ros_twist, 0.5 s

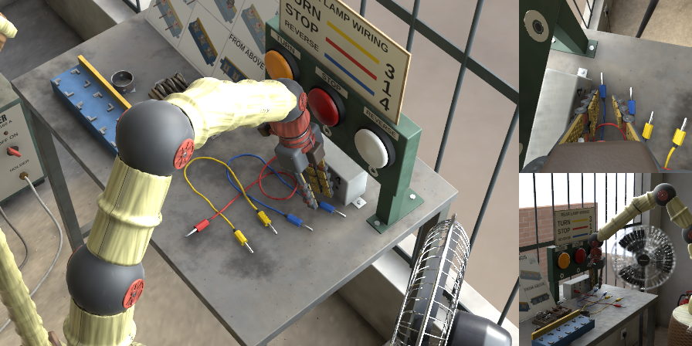R 595 195 900, 19 -19 -96, -90 -43 -10, 29. Camera -30 -650 2345, 30 52 -80, 86 -51 0

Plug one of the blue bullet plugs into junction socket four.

twist: {linear: {x: 0.015, y: -0.008, z: -0.049}, angular: {x: 0.00, y: 0.00, z: 0.00}}
gripper: {position: 0.023}
